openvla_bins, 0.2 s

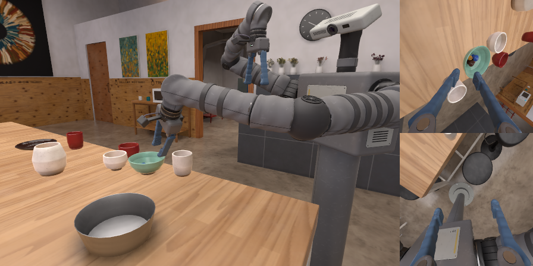R 227 -209 913, 1 97 24, -26 -23 94, 124. L -141 50 785, -31 69 66, -47 -71 52, 36. Camera 367, -1 -97 -24

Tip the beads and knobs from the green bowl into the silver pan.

128 128 128 128 128 128 255 126 131 130 128 128 128 74
